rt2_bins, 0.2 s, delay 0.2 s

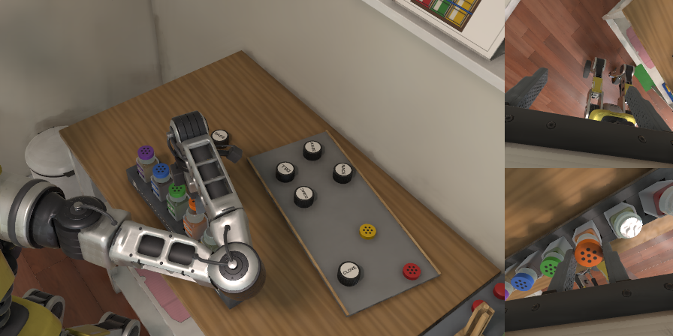R 262 -350 971, 0 -1 -100, -79 -61 0, 37. L 348 249 1169, 0 0 -100, 0 -100 0, 110. Base. Camera -479 -719 1973, 64 21 -74, 31 -95 0

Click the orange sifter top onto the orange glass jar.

0 128 128 128 128 128 128 193 128 128 128 128 128 128 0 128 128 128
